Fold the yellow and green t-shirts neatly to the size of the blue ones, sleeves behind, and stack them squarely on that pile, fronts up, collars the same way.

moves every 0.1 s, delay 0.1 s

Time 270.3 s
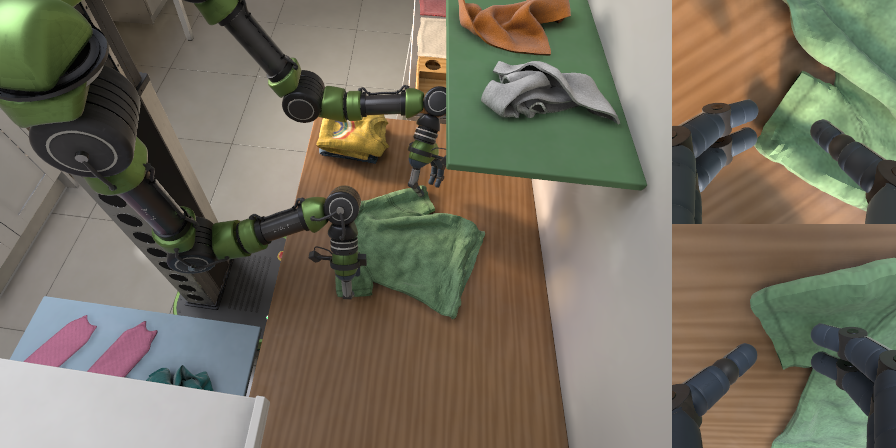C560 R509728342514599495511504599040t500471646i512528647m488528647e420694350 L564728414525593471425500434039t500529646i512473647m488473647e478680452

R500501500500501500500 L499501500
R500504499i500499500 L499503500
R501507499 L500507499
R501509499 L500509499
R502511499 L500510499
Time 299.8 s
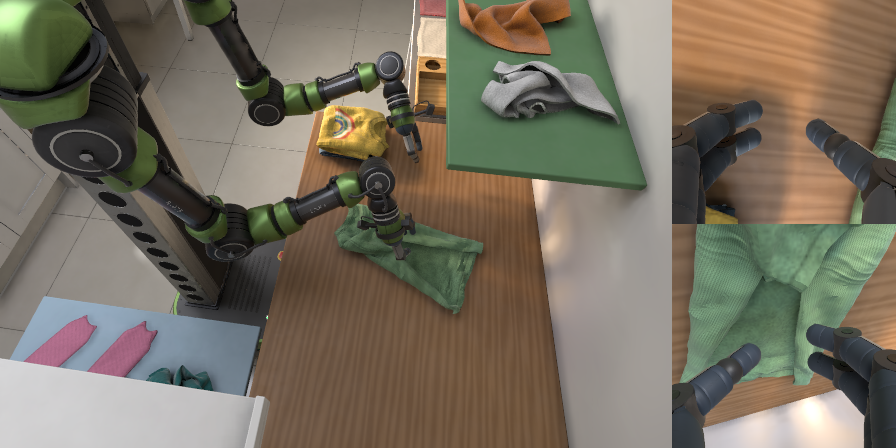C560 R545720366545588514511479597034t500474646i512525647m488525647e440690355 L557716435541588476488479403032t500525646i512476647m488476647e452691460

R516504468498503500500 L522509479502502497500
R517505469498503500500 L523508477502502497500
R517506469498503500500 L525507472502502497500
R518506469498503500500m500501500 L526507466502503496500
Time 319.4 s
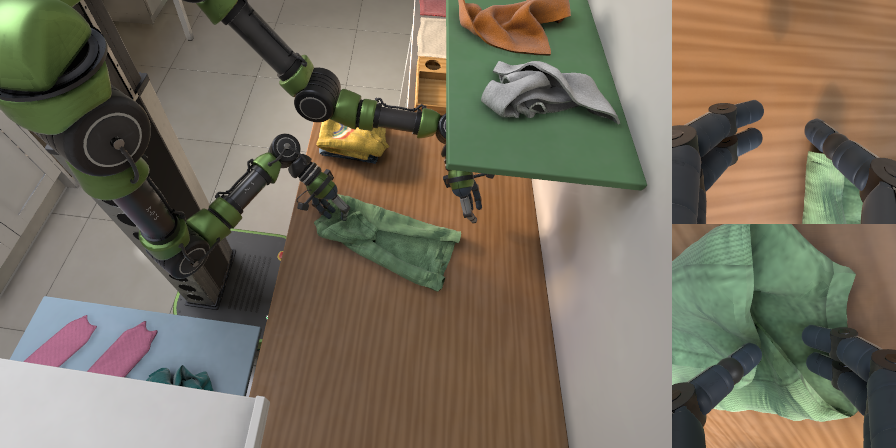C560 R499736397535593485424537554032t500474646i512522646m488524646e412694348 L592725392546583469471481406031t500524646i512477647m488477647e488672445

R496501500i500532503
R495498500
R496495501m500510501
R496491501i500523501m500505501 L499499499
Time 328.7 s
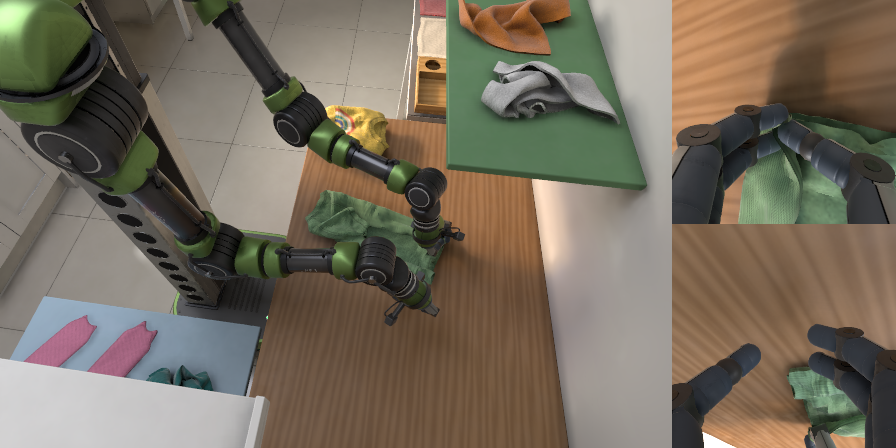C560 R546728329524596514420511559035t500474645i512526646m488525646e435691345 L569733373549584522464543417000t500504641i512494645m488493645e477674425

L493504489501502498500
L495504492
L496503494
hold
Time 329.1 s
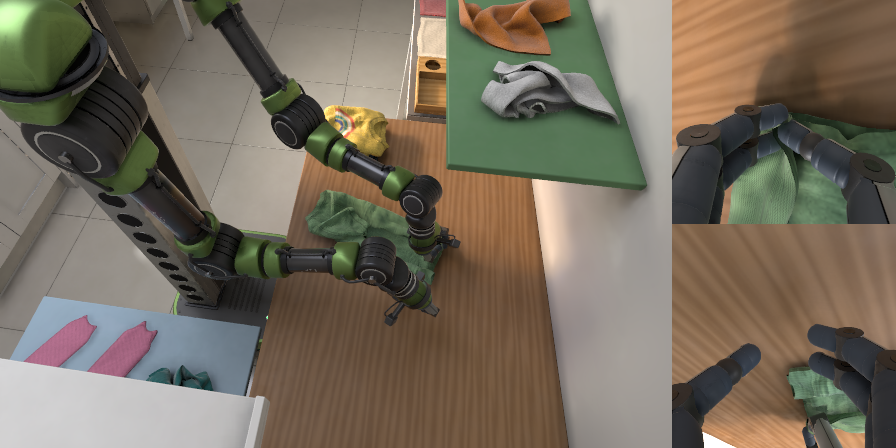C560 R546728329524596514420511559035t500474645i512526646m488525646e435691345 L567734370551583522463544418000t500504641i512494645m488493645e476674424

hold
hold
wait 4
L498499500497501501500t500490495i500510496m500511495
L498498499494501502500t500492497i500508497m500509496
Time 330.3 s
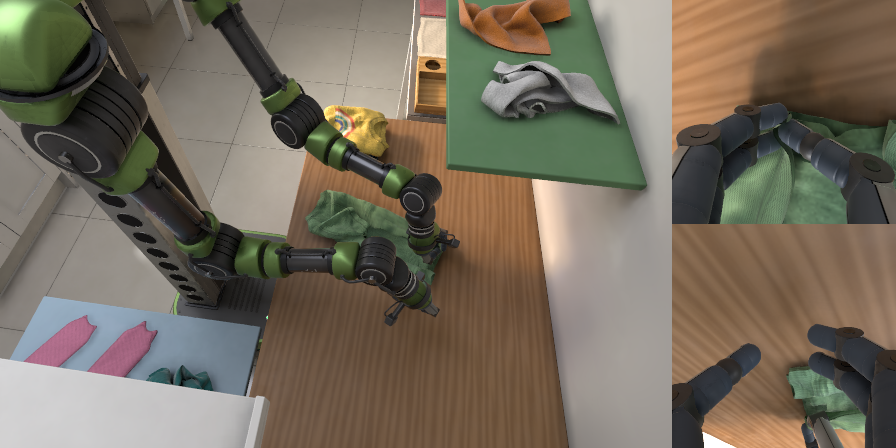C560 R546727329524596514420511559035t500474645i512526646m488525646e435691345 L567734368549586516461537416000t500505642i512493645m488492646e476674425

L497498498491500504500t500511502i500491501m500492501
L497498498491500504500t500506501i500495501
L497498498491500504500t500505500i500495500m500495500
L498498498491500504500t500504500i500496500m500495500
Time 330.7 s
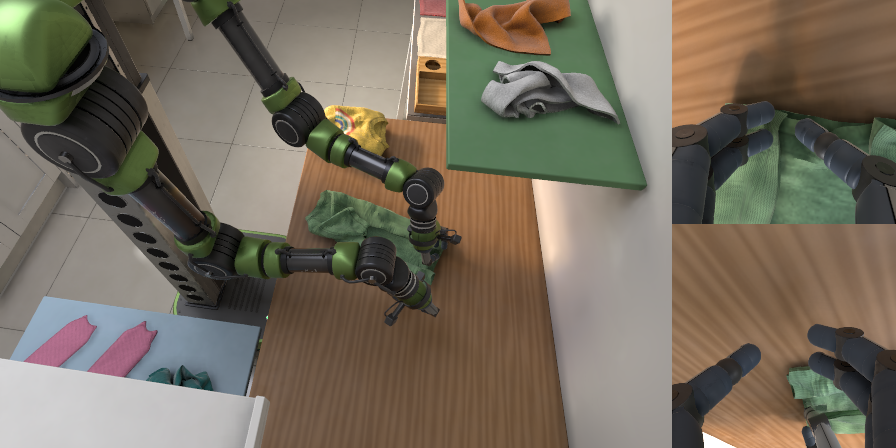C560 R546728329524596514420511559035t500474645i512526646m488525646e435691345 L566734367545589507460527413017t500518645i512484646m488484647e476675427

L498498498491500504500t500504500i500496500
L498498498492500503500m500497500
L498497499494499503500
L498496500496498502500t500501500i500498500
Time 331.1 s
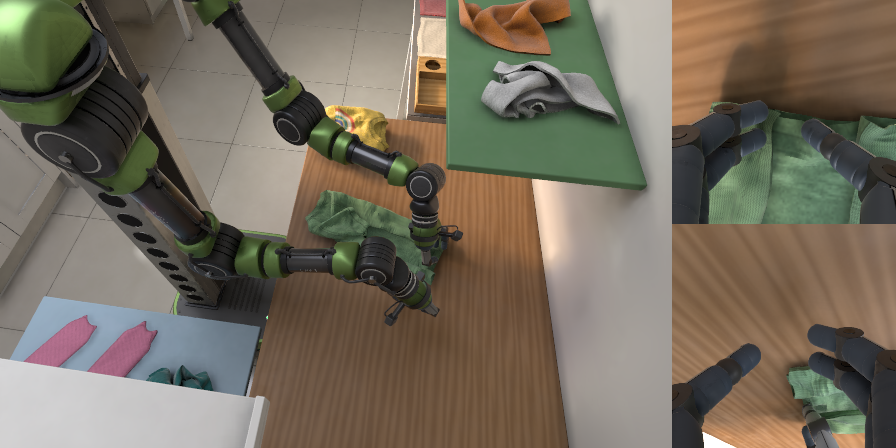C560 R546728329524596514420511559035t500474645i512526646m488525646e435691345 L565733366541591498459517411025t500522645i512480646m488480647e476676429

L498492500498495502500m500499500
L498489501498493502500t500502500i500498500m500498500
L499485501498489503500
L500483502497486504500t500502500i500498500m500498500
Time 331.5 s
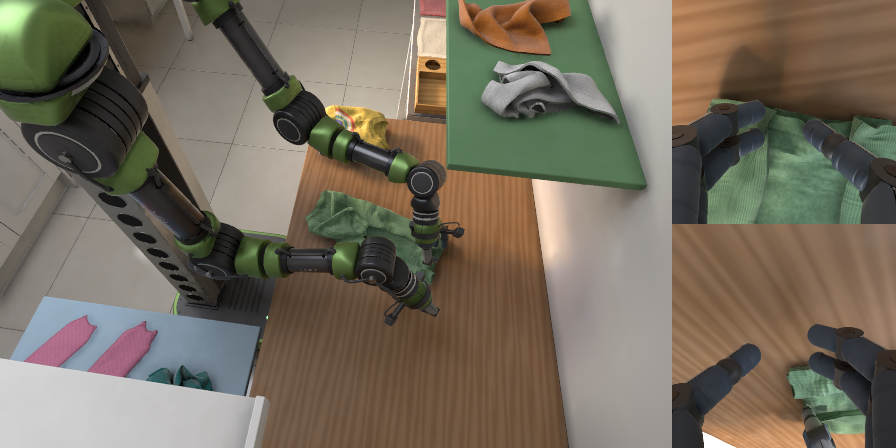C560 R546728329524596514420511559035t500474645i512526646m488525646e435691345 L565732366539592497462513408028t500523645i512478646m488478647e476676429

L501485503496484505500
L501488503496482505500
L501493504495482506500
L501496505493482507500m500499500
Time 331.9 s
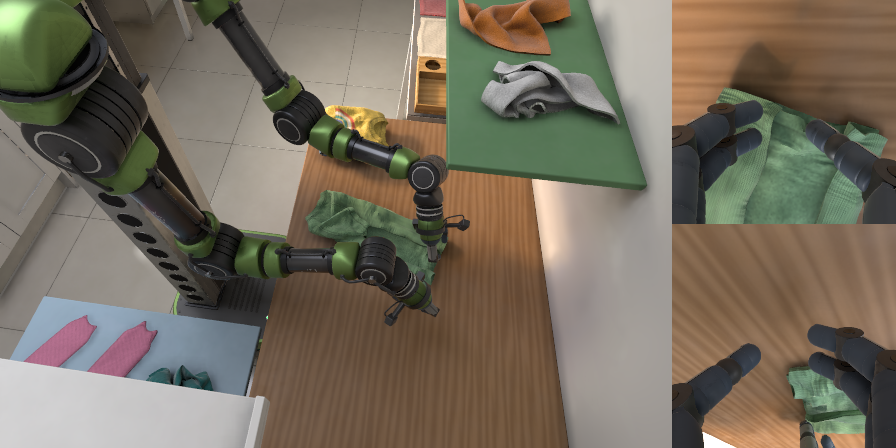C560 R546728329524596514420511559035t500474645i512526646m488525646e435691345 L565727366534594499477508403032t500525645i512476647m488476647e476676429

R500499502500500501500 L502498506492482508500
R501500504 L502500506490482508500
R503500507500499502500 L503501506490483509500
R504500510500499503500 L503501507490483509500t500501500i500499500
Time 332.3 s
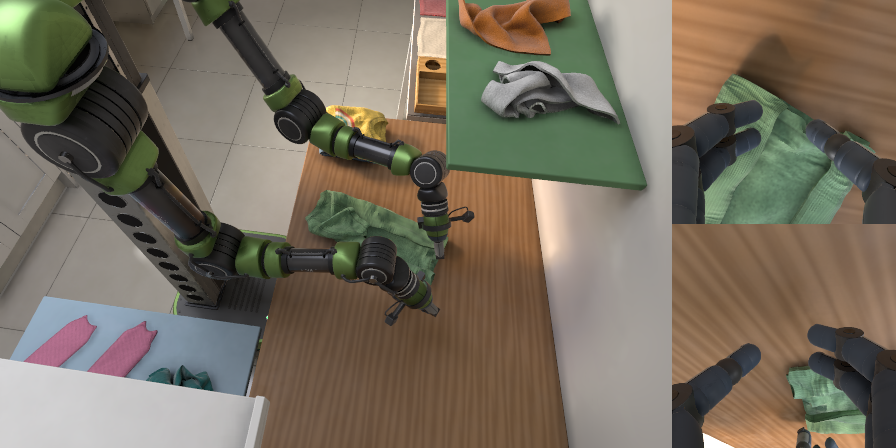C560 R546728329523596515420510559035t500474645i512526646m488525646e435691345 L566727367526596498497499400032t500525645i512476647m488476647e477676430

R506500513499498504500 L503501507490483509500
R508501516499498504500 L502501507491483509500
R509501517499497504500 L502502507493483509500
R509500517500497505500 L503501507496483509500m500499500
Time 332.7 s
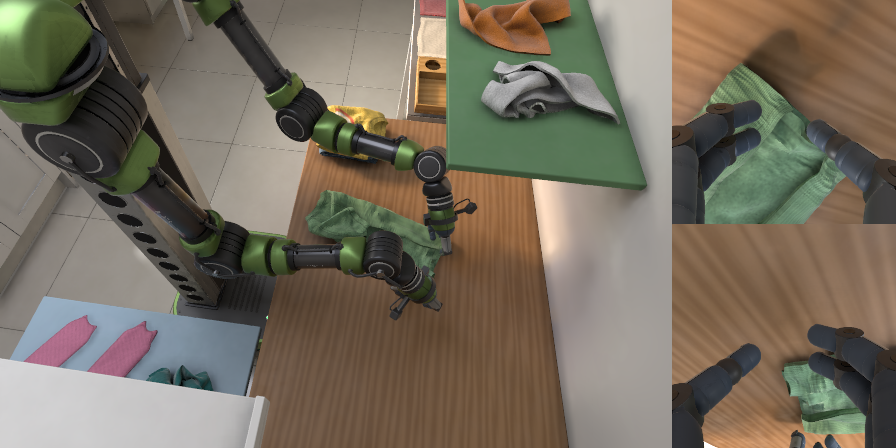C560 R548728333519597514419507558035t500474645i512526646m488525646e438691346 L567727369517598491517489402034t500526645i512475647m488476647e478676432

R508501517500497505500 L503501506498482509500
R509500517500497505500 L503501506499482509500
R509501517500498505500 L502502505499482509500
R509501518500498505500 L502502506500482509500
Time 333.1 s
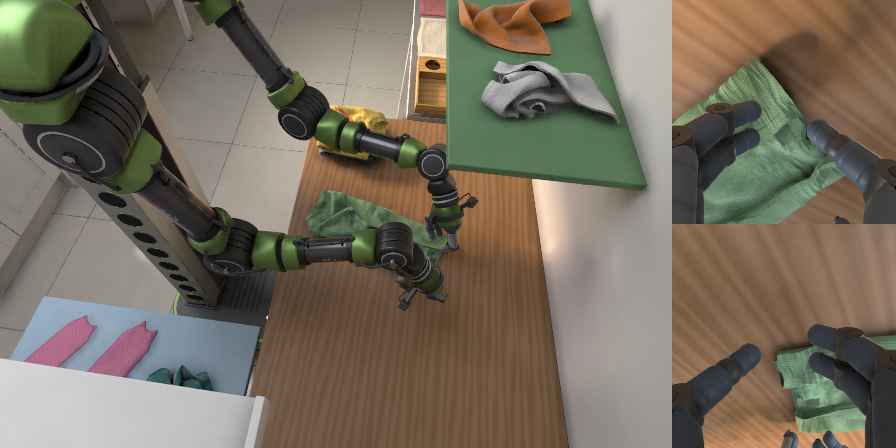C560 R551729338513598515416503555035t500474645i512526646m488525646e444689347 L568728371509599490537488408034t500526645i512475647m488475647e479675433

R509501517499497505500 L502502506500482509500
R508501517499497505500 L503501506501481509500t500501500i500499500
R509500517499497505500 L503502505502482509500
R508500517500497505500 L502502505502483509500
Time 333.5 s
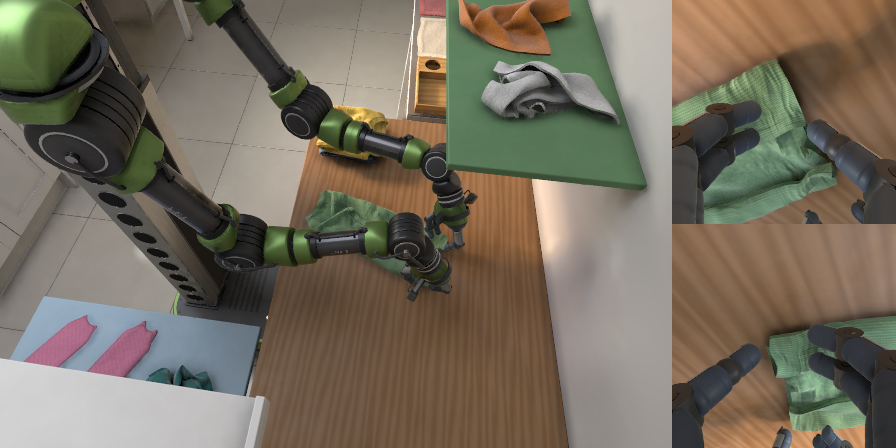C560 R554729343507599514415499552035t500474645i512526646m488525646e449687348 L569729373500600491555493417034t500526645i512475647m488475647e481674432

R508500516500498504500 L502502504502486508500
R507501514500498504500 L501501504502488507500
R506500511 L500501503502491505500
R503500508500499502500 L500500502502494503500
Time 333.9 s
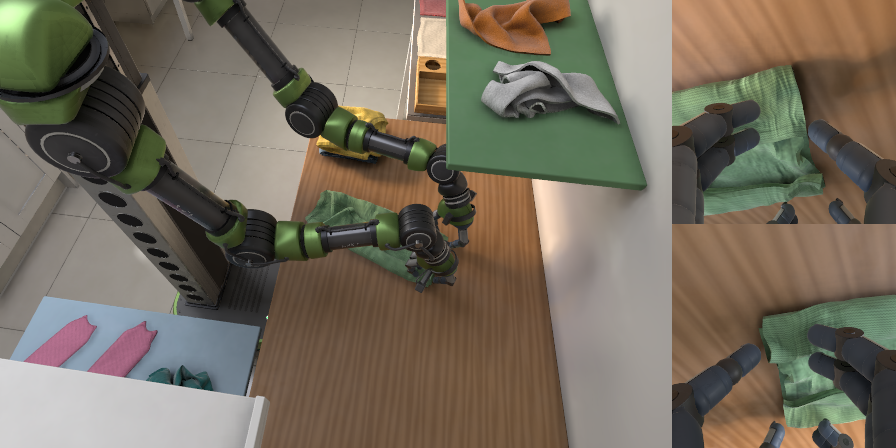C560 R557730348502599514414494550035t500474645i512526646m488525646e455684349 L569730374492599493569500428035t500527646i512474647m488475647e484671430

R502499505500499501500
hold
hold
hold
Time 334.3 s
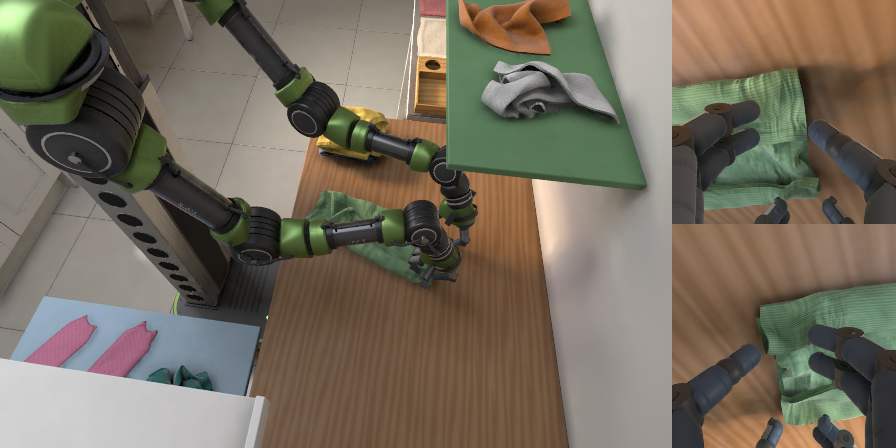C560 R558730350500599514413493549035t500474645i512526646m488525646e457683350 L570730375490599494573503431035t500527646i512474647m488475647e485670430

R499502500 L499501501
R499504499 L499504500500500501500
R499507499 L499507500
R499509498 L500509500
R500511498 L500510500
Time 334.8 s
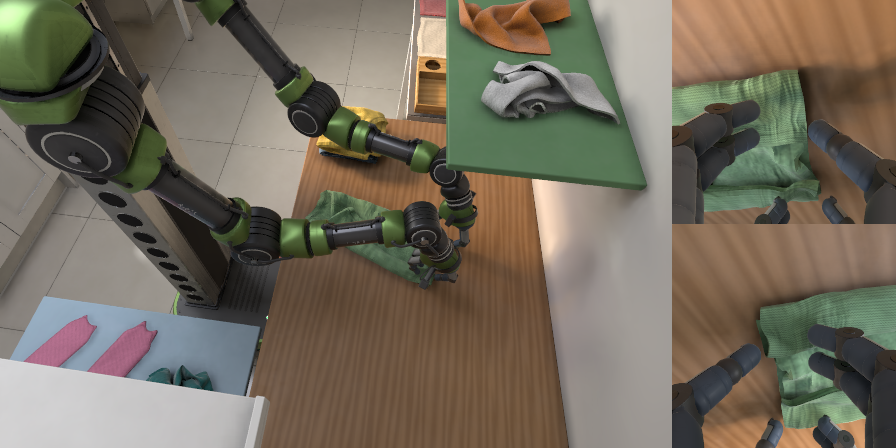C560 R558731350499599514413492549035t500474645i512526646m488525646e457683350 L570731375489599494573504431035t500527646i512474647m488475647e486669429

R500511498 L500510500
R499510499 L500509500
R500507499 L499507500
R499505500 L499504500
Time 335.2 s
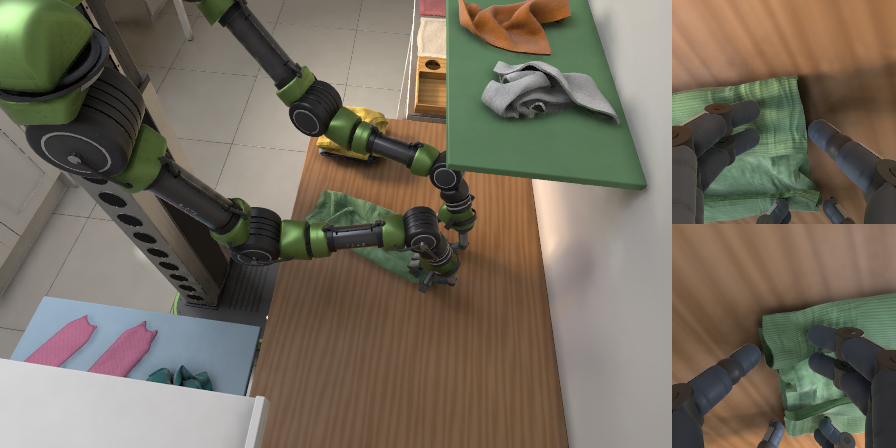C560 R558735349499599514413492549035t500474645i512526646m488525646e457683349 L570735374489599494573505431035t500527646i512474647m488475647e487669429

L499502501
hold
hold
hold
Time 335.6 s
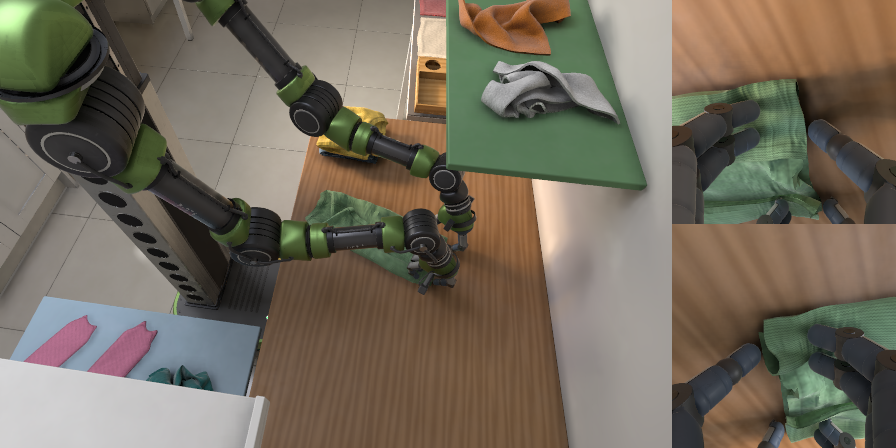C560 R558736349499599514413492549035t500474645i512526646m488526646e456684349 L570736374489599494573504431035t500527646i512474647m488475647e487668429

hold
R499501500 L499502500
R499503500 L498504500
R499503500 L498506500
R499503500 L498506500
hold
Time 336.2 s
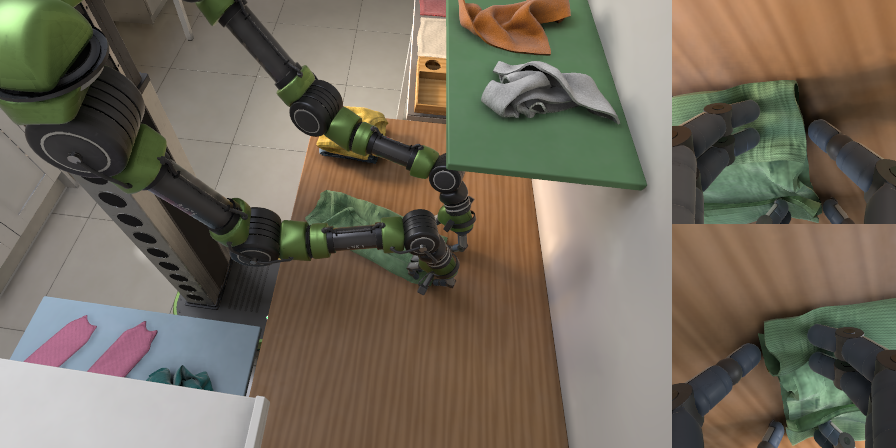C560 R558737349500599514413492549035t500474645i512526646m488526646e456684349 L570737374489599494573504431036t500527646i512474646m488475647e487668429

L498504500
Li500501501
R500502501 L498503501
Rt500499501i500500501
hold
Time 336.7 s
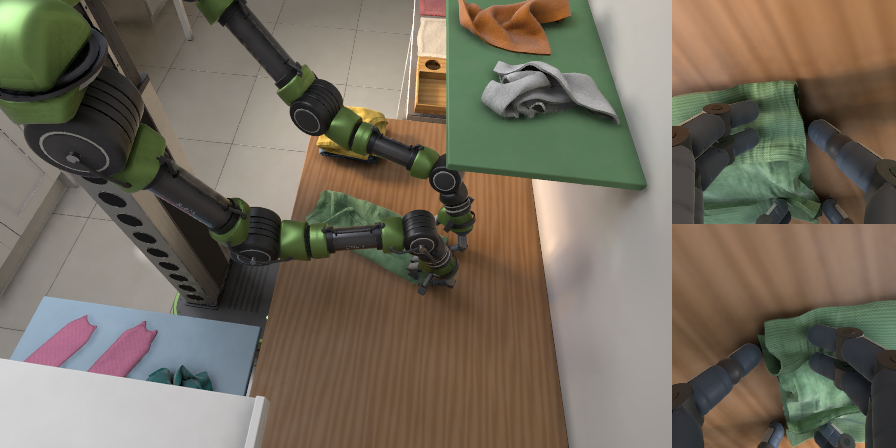C560 R558737349500599514413493549034t500475645i512526646m488526646e457683349 L570737374489599495573505431036t500527646i512474646m488475647e487668428

Rt500498501i500500501
Rt500501500i500498500m500498500 Lt500497500i500503501m500502500
R498502501t500505499i500496499m500496499 L498503501t500496499i500502500m500504499
R497502502t500511497i500491498m500492498 L497503502t500497500m500504500
R496502502t500518493i500485495m500486496 L496503502t500497500i500504500
R496501502t500521491i500482494m500483495 L496502503t500496500m500505500
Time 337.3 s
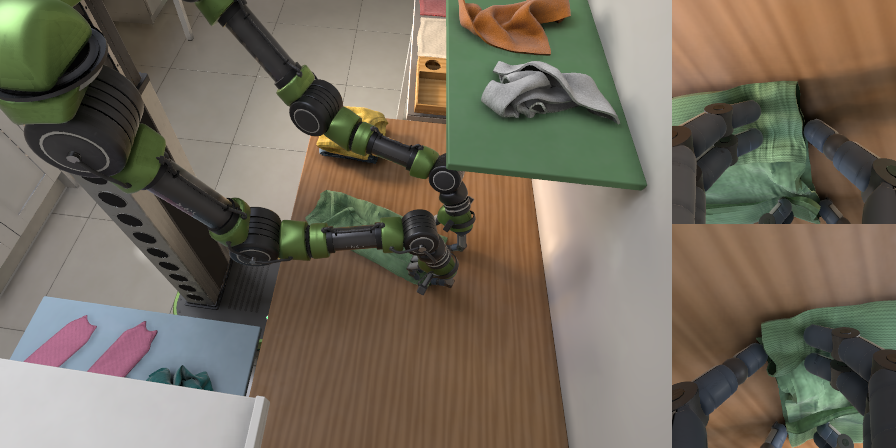C560 R558737350499599514413493549022t500482644i512521645m488521645e456684349 L570737375489599495573505431030t500524645i512475646m488478647e487668429

R496501502t500517492i500484495m500485495 L495502503t500496500i500503501
R496501502t500508498i500491498m500492498 L495503503t500496500i500503501m500505500
R496500502t500500502i500497501m500498501 L496503503t500496500i500503501
R496501502t500498503i500499501m500500501 L496502503t500496500i500507501m500505500
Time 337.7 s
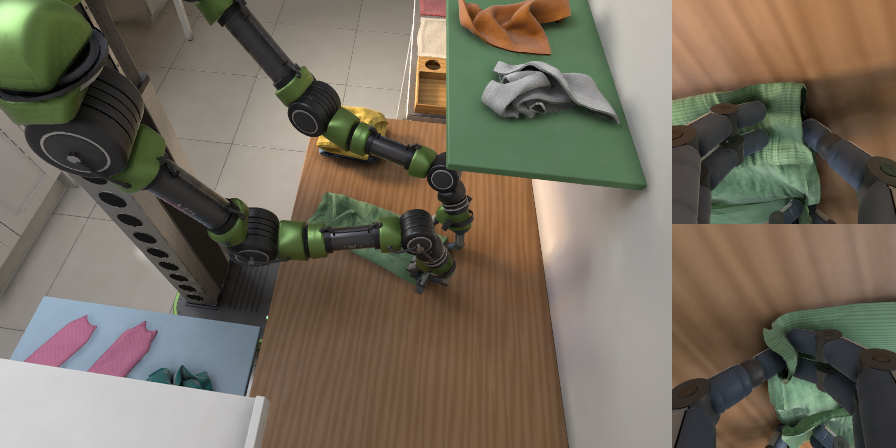C560 R557738350500599514413493549000t500494639i512510643m488510643e455684350 L569737375489599495573504431021t500519645i512479646m488482647e486669429

R496502503t500502501i500496500m500496500 L495502503t500496500i500503501
R496502503t500506498i500494498m500493498 L495503503t500496500i500506501m500505500
R496502503t500509496i500492497m500491497 L495503503t500495500m500504500
R496502502500500500500t500512495i500490497m500490496 L496503503t500495500m500505500
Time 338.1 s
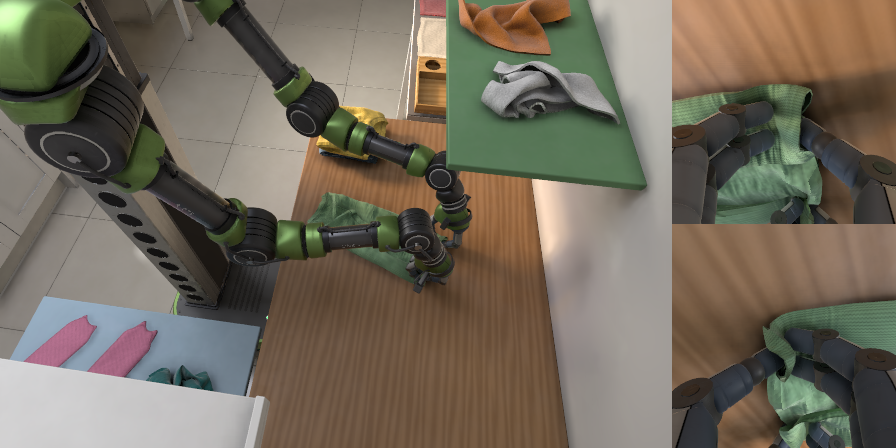C560 R556738351500599514413493549000t500493641i512509643m488509644e454685350 L568737376489599495573504431012t500515645i512484646m488487647e485670430

R496502502t500514493i500488495m500489495 L496503503t500495500i500504501m500505500
R496502502m500489495 L496503503t500495500i500504501m500505500
R496502502t500514493i500488495m500488495 Lt500495500m500506500
L497503502t500494500i500504501m500506500
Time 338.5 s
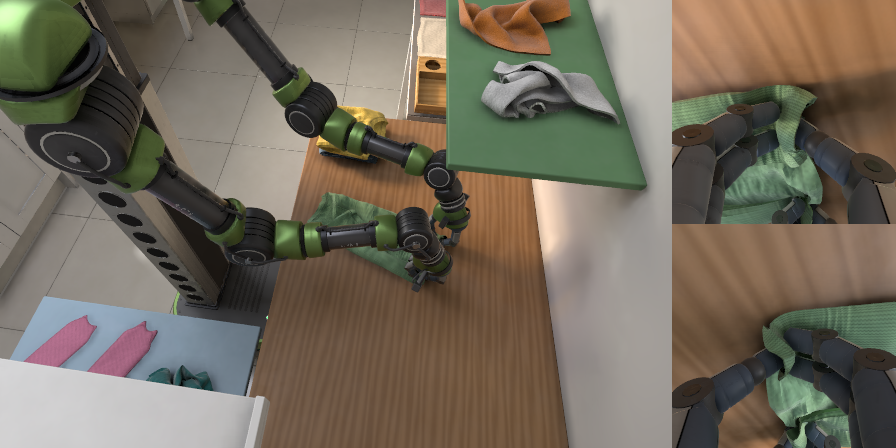C560 R555738351500599514413493549000t500494641i512508644m488508644e454685350 L567737377489599494573504431003t500510646i512489646m488492647e484671431

R498503501 Lt500494499i500504500m500506499
Lt500498499i500505500m500507499
L498503501t500492497i500504499m500507497
R498502501 Lt500483492i500510496m500513494
Lt500475486i500516492m500519489
Lt500474484i500517491m500521488
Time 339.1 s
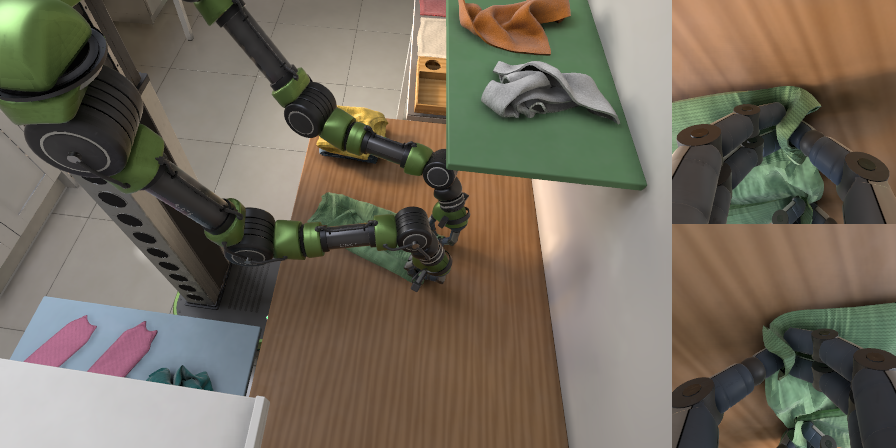C560 R555738351500599514413493549000t500494641i512508644m488508644e453685350 L567737377489599494573504431000t500507646i512493646m488495648e483672431

Lt500475485
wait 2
R498500501499500499500 L498500501499500499500
R498497501499500498500 L498498502499500498500
R497492502498500496500 L497493502498501496500
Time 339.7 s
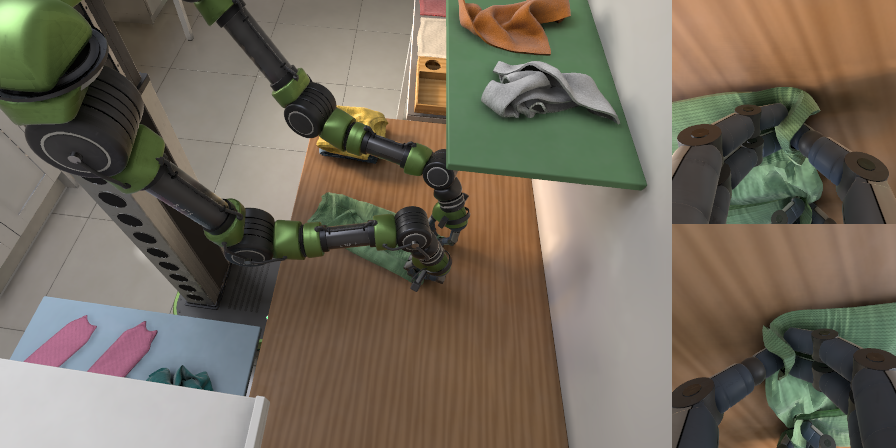C560 R555738352500599513413494549000t500494641i512508644m488508644e453685350 L567737377489599494573503431000t500506645i512494645m488495647e483672431

R497486502497499494500 L496488503497501494500
R495481503496499492500t500512494i500489496m500490496 L494483503496501492500
R494479504495499491500t500506498i500494498m500495498 L493481504495501492500
R493478505495500491500t500502500i500497500m500498500 L492480504495501491500
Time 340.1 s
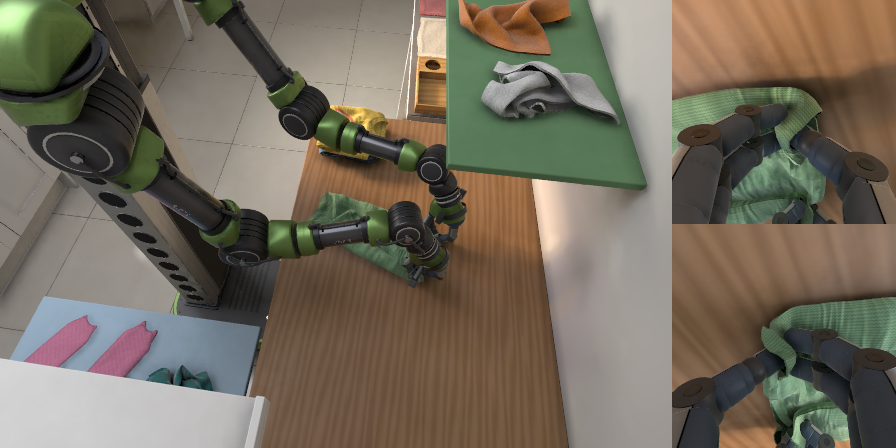C560 R554734352507599510413501549000t500494641i512508644m488508644e449687351 L566733377496599491572496431000t500506645i512494645m488495647e479676433

R492479505495500491500 L492480505495501491500
R491479506495500491500t500504499i500496499m500497499 L491480505495500491500
R489479507496500492500i500495498m500496498 L489479506495500492500
R487479507496500492500 L486479507495500492500
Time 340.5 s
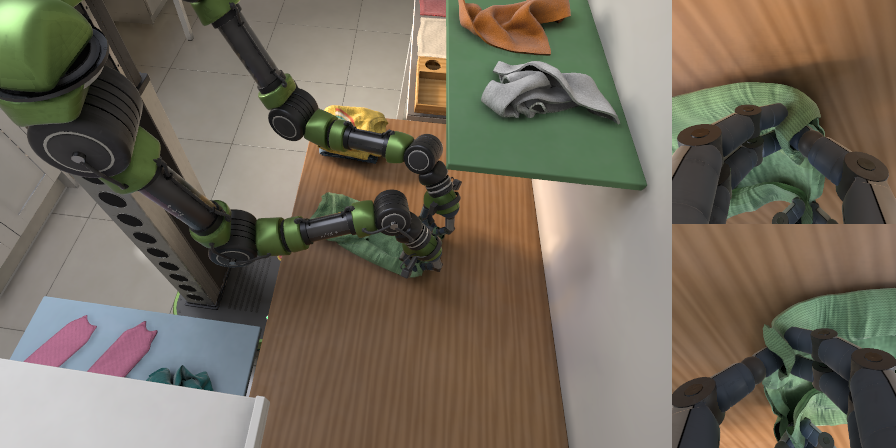C560 R552727354517598505413512548000t500494642i512509645m488509645e443689352 L564727379506599485571485431000t500506645i512494645m488495647e472681437

R485479508496500492500 L484479508495500492500
R483480509496500492500 L483480509496500492500
R483482508496500493500 L483481509496500493500
R485486507496500494500 L486484508497500494500
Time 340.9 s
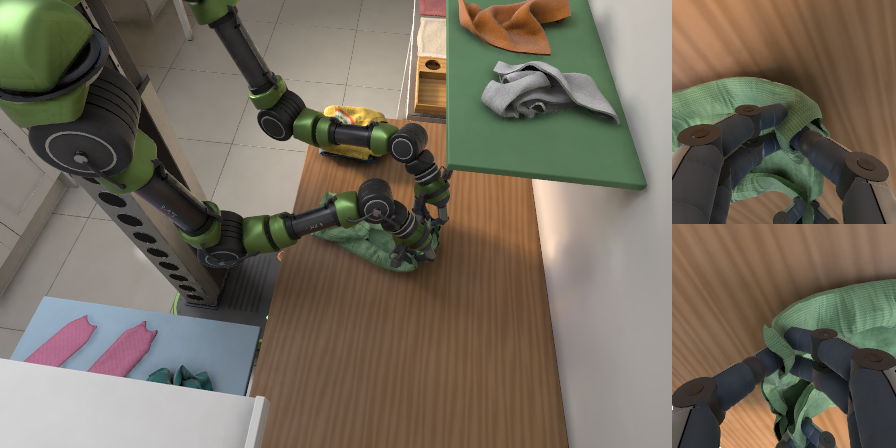C560 R548720356525597500415522547000t500494642i512509645m488509645e436691352 L560721381514597480569476432000t500506645i512494645m488495647e464686441

R489490505 L489489506498500496500
R494494504
hold
hold
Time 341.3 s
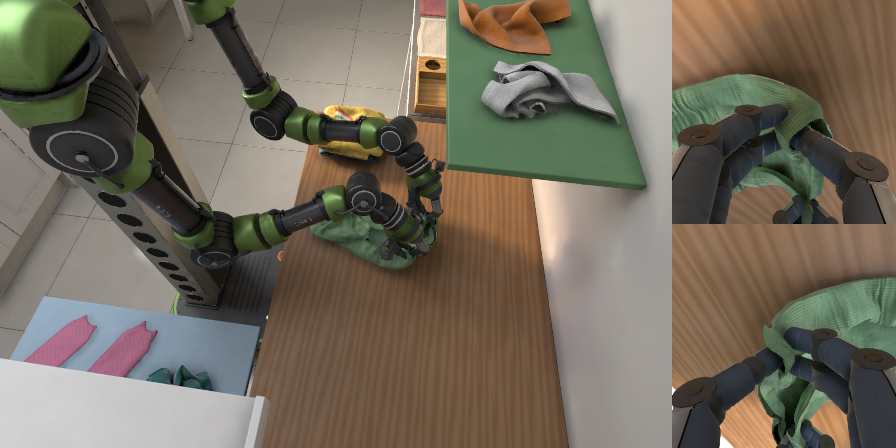C560 R545717358529596498416527547000t500494642i512509645m488509645e432692352 L557717383519596478568471433000t500506645i512494645m488495647e459688444

R499499500 L499499500
hold
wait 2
R499499500500500499500
hold
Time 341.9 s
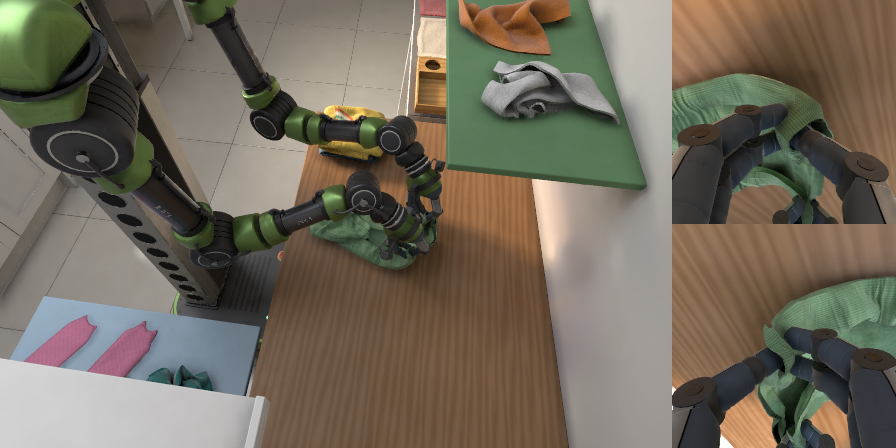C560 R545717358529596498416527547000t500494642i512509645m488509645e432692352 L557717383519596478568471433000t500506645i512494645m488495647e458688444

hold
L499499500
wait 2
R497498501 L497498501499500499500
R495496502 L495496502
R490492505499500499500 L491492504499500498500
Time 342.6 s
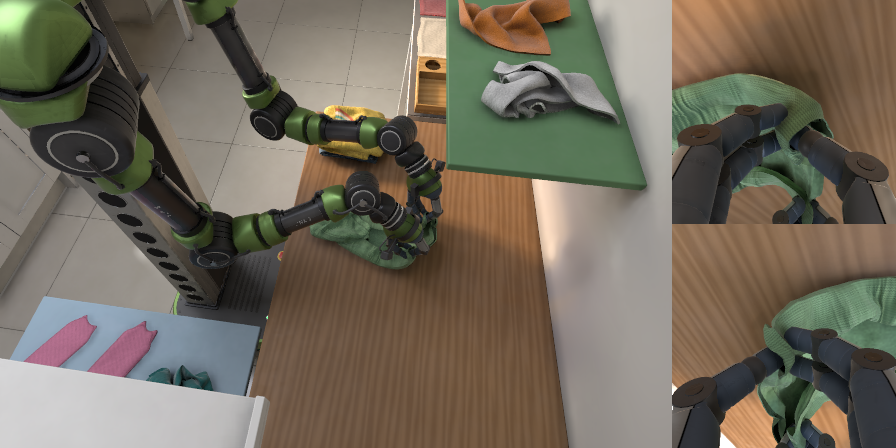C560 R545717358530595498416528547000t500494642i512509645m488509645e431692352 L557717383519596478568471433000t500506645i512494645m488495647e458688444

R486488507498500497500 L487487507499500497500
R481484510498500496500 L481484510498500496500
R477482512498500495500 L476482512497500495500
R473483514497501495500 L473482514497500494500
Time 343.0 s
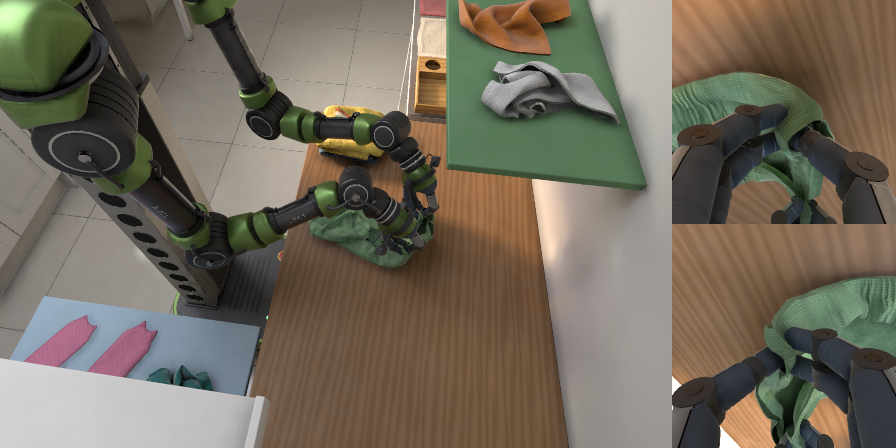C560 R541714359532595496417530546000t500494642i512509645m488509645e428693352 L553714385521595476567468433000t500506645i512494645m488495647e454690446

R471484515497501495500 L471484515497501494500
R470487516497500495500 L470487516497501494500
R469490515497500495500 L469490516497500495500
R469494515497500495500 L469494516497500495500
